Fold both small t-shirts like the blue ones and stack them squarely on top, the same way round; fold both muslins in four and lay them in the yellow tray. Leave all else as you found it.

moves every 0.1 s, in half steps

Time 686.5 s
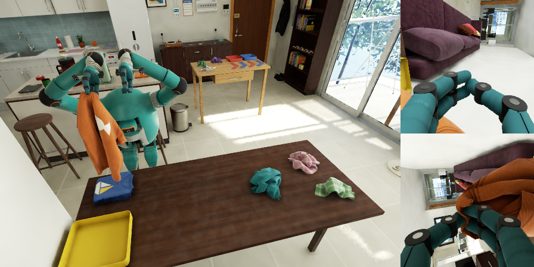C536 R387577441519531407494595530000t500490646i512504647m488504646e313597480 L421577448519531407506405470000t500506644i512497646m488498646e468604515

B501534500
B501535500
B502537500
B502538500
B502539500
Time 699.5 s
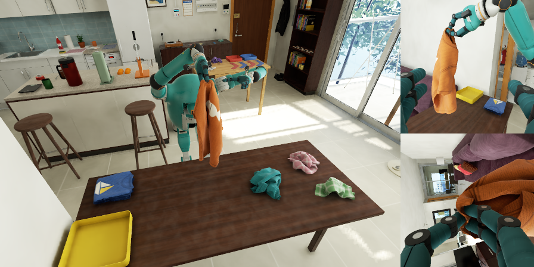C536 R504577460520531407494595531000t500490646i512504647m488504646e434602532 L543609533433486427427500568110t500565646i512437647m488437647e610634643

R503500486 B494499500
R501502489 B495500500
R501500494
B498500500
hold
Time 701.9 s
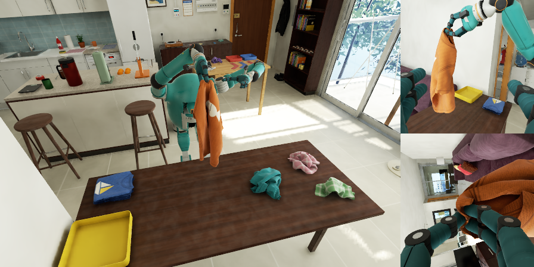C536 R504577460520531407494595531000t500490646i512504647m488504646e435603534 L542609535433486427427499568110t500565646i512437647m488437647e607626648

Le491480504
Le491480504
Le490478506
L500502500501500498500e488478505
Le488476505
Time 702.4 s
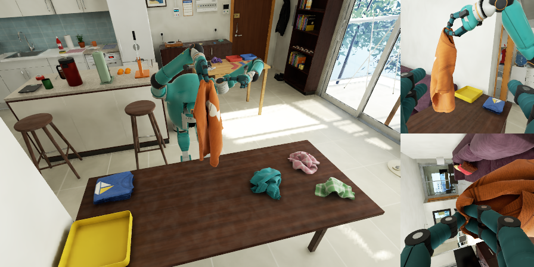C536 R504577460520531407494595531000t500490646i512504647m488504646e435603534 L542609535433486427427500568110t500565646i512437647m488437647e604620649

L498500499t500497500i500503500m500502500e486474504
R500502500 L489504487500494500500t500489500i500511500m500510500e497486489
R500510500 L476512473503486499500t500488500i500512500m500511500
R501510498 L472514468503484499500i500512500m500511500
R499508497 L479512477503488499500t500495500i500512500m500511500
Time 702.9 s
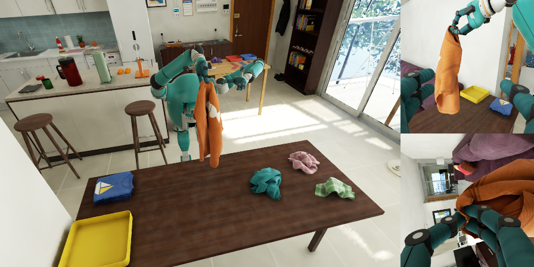C536 R504579460520531407494595531000t500490646i512504647m488504646e434603533 L538611529439487422421499561087t500553646i512450646m488449647e606620644

R500504500 L484510487t500496500i500505500m500510500
R499502502 L484508491501496498500t500495500i500505500m500505500
L485506490501496498500t500493499m500503500e503498481
R498504499 L488506489501494498500t500501500i500504500m500502500e503498481
L488506489501494498500t500502500i500501500
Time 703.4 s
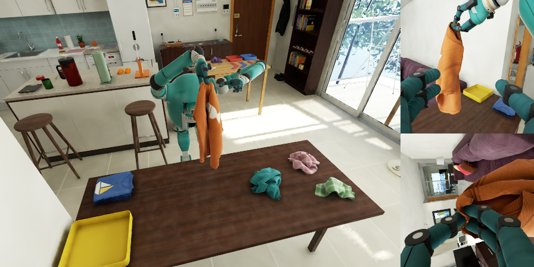C536 R504579460520531407494595531000t500490646i512504647m488504646e434604533 L534613526443489419418499558074t500548646i512457647m488456647e608621638

R500504500 L488506489501494498500t500497500i500501500m500501500
L488508489t500497500i500502500m500502500
R500504500 L488504489500496500500t500498500i500500501m500501500
L491504491500494500500t500499500i500501500m500502500e504508480
R498502499 L493502492500494500500t500494500i500504500m500504500e508518477
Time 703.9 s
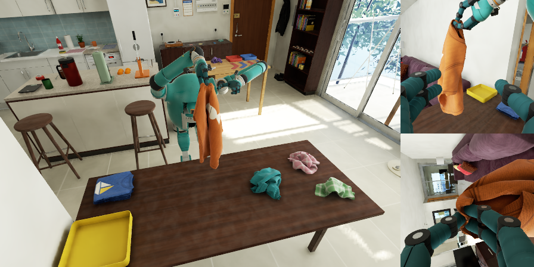C536 R504580460520531407494595531000t500490646i512504647m488504646e433604532 L532615523447489416415499553071t500546646i512458647m488458647e608621633

R498502499 L491500491500494500500t500500499i500500499m500500499
R500502500 L492504489t500499500i500499500m500498500
R501504498 L492508489503496499500e512526470
L491506491503496499500e506512473
R500502500 L489504491501496498500i500499500e501500478
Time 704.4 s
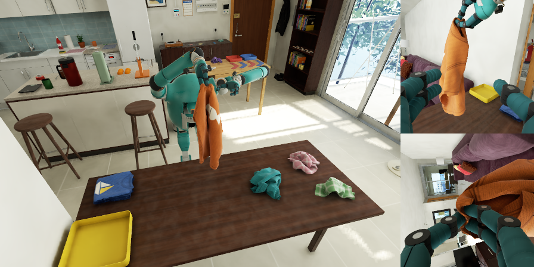C536 R504581460520531407494595531000t500490646i512504647m488504646e433605532 L529616521451491414413498550070t500544646i512458647m488457647e611627625

R499504502 L488508489501494498500e498494474
R500506500 L483508481503490499500e499492461
R500506500 L479510477503488499500e495492447
R501512498 L473514474503488499500e493492439
R499510497 L470516467503486499500e484488425
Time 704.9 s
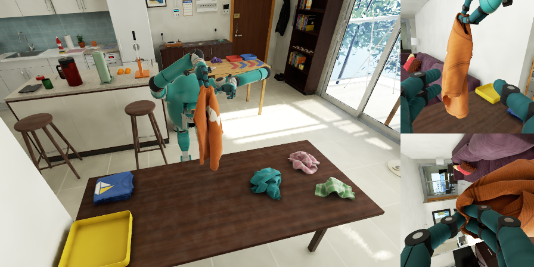C536 R504583460520531407494595531000t500490646i512504647m488504646e432606531 L524619515459493409409499541070t500544646i512457647m488457647e610625613

R500510500 L462518461504482497500e472486402
R500514500 L456522455504478497500e461482389
R499516497 L454522454505478498500e451480391
R499516497 L456522455505478498500e442470402
R500512500 L456520455504478497500e431462410
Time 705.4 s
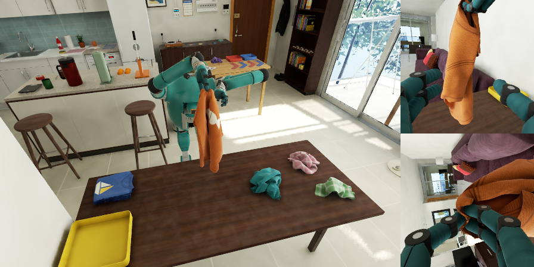C536 R504587459520531407494595531000t500490646i512504647m488504646e431608530 L513625503477498403403499523070t500544646i512457647m488457647e599620586

R500512500 L456520455504478497500e420458417
R498514499 L458522456505478498500e416456429
R498510499 L473514471504484497500e442468457
L488504489e475484484
R502502501 L500502500
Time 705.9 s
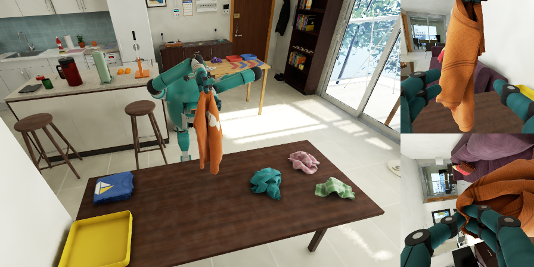C536 R503589459520531407494595531000t500490646i512504647m488504646e430609529 L505628495490500401401500510070t500544646i512457647m488457647e583611571

hold
hold
hold
hold
R502498501
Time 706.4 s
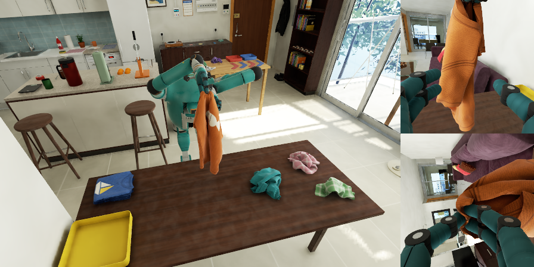C536 R503589459520531407494595531000t500490646i512504647m488504646e430609529 L506628495489500401401500511070t500544646i512457647m488457647e583611571

hold
hold
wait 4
L509524480t500508500i500492500m500492500e501502498
L518550460t500515500i500485500m500485500e500512491
L523560451e504530484
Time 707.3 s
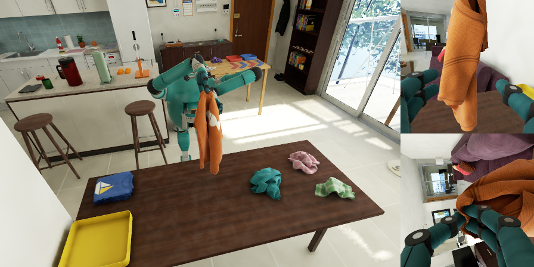C536 R504589459520531407494595531000t500490646i512504647m488504646e430609529 L507633491489500401401500511083t500551646i512451647m488451647e583612570

L522560453e505536482
L523562453
L522558455499502502500
L521558454
L519558458
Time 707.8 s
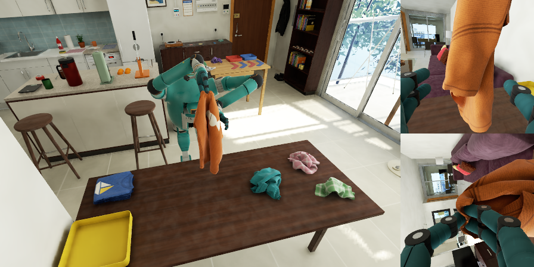C536 R504589459520531407494595530000t500490646i512504647m488504646e430609529 L513649478489500401401499511099t500559646i512443647m488442647e584623566

L513536473
hold
hold
hold
hold
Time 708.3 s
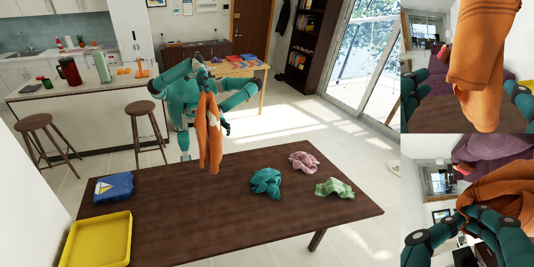C536 R504589459520531407494595530000t500490646i512504647m488504646e430609529 L515654475488500401401499512099t500559646i512443647m488442647e584627565

hold
hold
hold
R500500500
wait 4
L495498479
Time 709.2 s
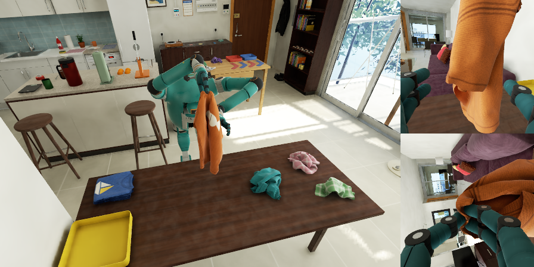C536 R504589459520531407494595531000t500490646i512504647m488504646e430609529 L515654474489500401401499511099t500559646i512443647m488442647e584626565

L494496458
L494496449
L496496454
L497496473
L499498490
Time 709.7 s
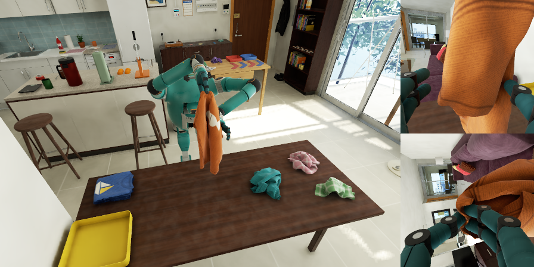C536 R504589459520531407494595531000t500490646i512504647m488504646e430609529 L514653464489500401401499511099t500559646i512443647m488442647e580627561

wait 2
Lt500495500i500504500m500504500
Lt500494500i500505500
Lm500504500
Li500505500m500505500
Li500505500
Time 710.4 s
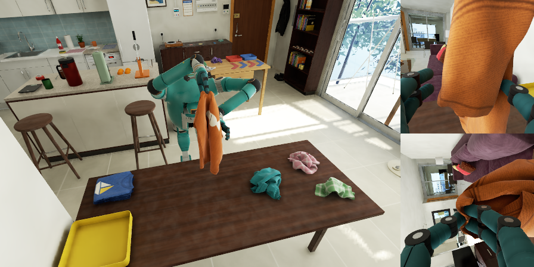C536 R504589459520531407494595531000t500490646i512504647m488504646e430609529 L513653464489500401401499511088t500553646i512448647m488448647e580627561

Lt500499500i500505500m500505500
Lt500498500i500505500m500505500
Lt500497500i500505500m500505500
Lt500496500i500505500m500505500
Lt500496500i500505500m500505500
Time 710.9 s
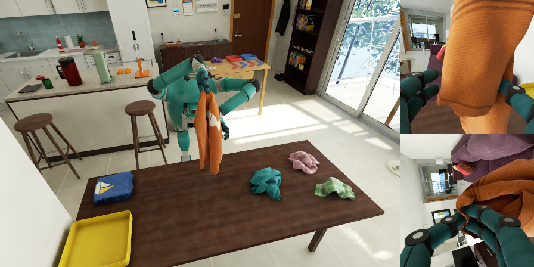C536 R504589459520531407494595531000t500490646i512504647m488504646e430609529 L513653464489500401401499511078t500550646i512455647m488454647e580627561

Lt500496500i500505500m500505500
Lt500496500i500505500m500505500
Li500505500m500505500
Lt500496500i500505500m500505500
Li500505500m500505500
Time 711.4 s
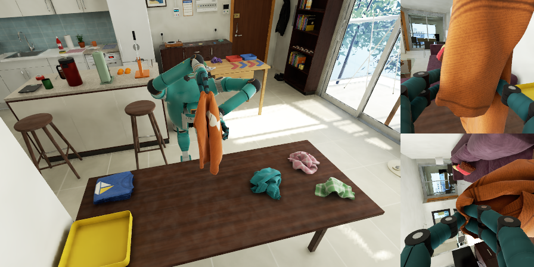C536 R504589459520531407494595531000t500490646i512504647m488504646e430609529 L513653464489500401401499511066t500545646i512462647m488461647e580627561

Lt500496500i500505500m500505500
Lt500495500i500505500m500505500
Lt500495500i500505500m500505500
Lt500495500i500505500m500505500
Lt500495500i500505500m500505500
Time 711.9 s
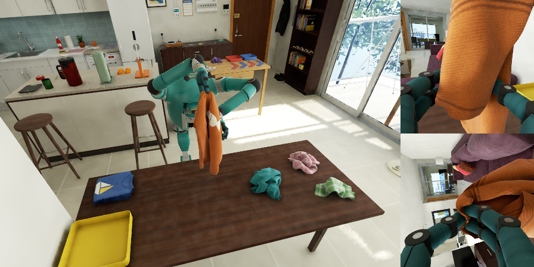C536 R504589459520531407494595531000t500490646i512504647m488504646e430609529 L513653464489500401401499511053t500538646i512469647m488468647e580627561

Lt500495500i500505500m500505500
Lt500495500i500505500m500505500
Lt500495500i500505500m500505500
Lt500495500i500505500m500505500
Lt500494500i500505500m500505500
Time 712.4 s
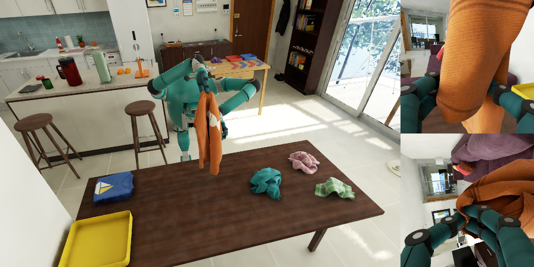C536 R504589459520531407494595531000t500490646i512504647m488504646e430609529 L513653464489500401401499511038t500531646i512476647m488475647e580627561

Lt500494500i500505500m500505500
Lt500494500i500505500m500505500
Lt500494500i500505500m500505500
Lt500494500i500505500m500505500
Lt500494500i500505500m500505500
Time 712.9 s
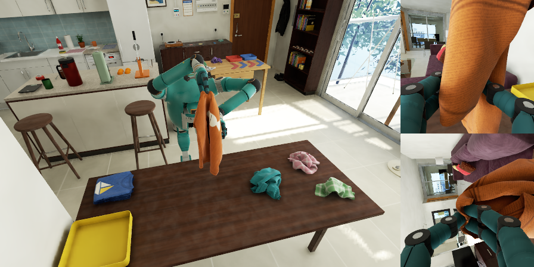C536 R504589459520531407494595531000t500490646i512504647m488504646e430609529 L513653464489500401401499511022t500522646i512483647m488482647e580627561

Lt500494500i500505500m500505500
Lt500494500i500505500m500505500
Lt500494500i500505500m500505500
Lt500494500i500505500m500506500
Lt500494500i500505500m500506500
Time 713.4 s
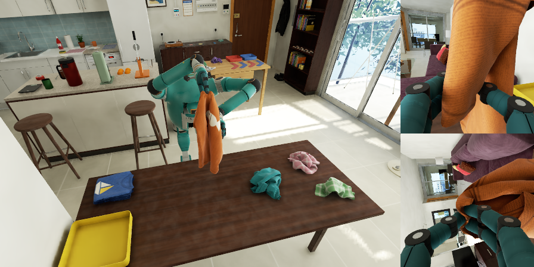C536 R504589459520531407494595531000t500490646i512504647m488504646e430609529 L513653464489500401401499511006t500513646i512490647m488489647e580627561

Lt500494500i500505500m500506500
Lt500494500i500506500m500506500
Lt500494500i500506500m500506500
Lt500493499i500506499m500507499
Lt500496499i500503499m500503499
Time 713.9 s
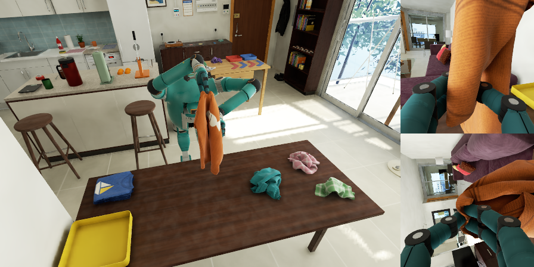C536 R504589459520531407494595531000t500490646i512504647m488504646e430609529 L513653464489500401401499511000t500509647i512494648m488494648e580627561

Lt500491496i500507497m500507497
Lt500487494i500510495m500510495
Lt500485493i500512495m500512495
Li500512495m500512495
hold
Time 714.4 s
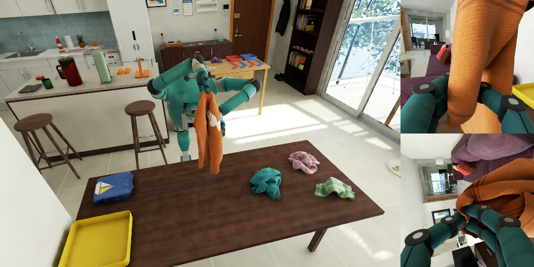C536 R504589459520531407494595531000t500490646i512504647m488504646e430609529 L513653464489500401401499511000t500508647i512495648m488495648e580627561

hold
hold
hold
hold
hold
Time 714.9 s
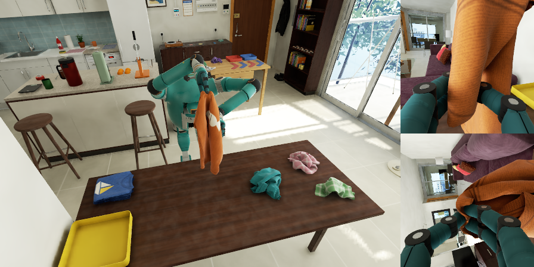C536 R504589459520531407494595531000t500490646i512504647m488504646e430609529 L513653464489500401401499511000t500508647i512495648m488495648e580627561

hold
hold
hold
hold
hold
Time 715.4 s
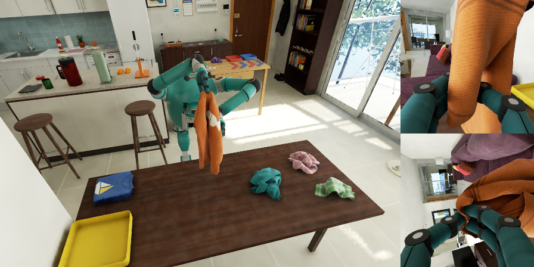C536 R504589459520531407494595531000t500490646i512504647m488504646e430609529 L513653464489500401401499511000t500508647i512495648m488495648e580627561

hold
hold
hold
hold
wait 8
R487502499 L506492506508506511500
